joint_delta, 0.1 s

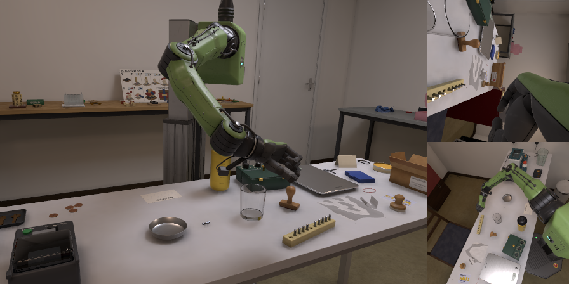R joints -34 76 66 57 -7, 407 -549 923, 85 -9 -52, 15 99 8, 4, tips 18 33 106, 18 61 108, 6 44 74, -10 40 66. Torso joints 738. Base. Camera 403 -1352 1196, -27 93 -24, 96 28 4

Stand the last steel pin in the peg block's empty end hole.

R496475482497592501t500500501i500500500m500500500r500500500 B500500500
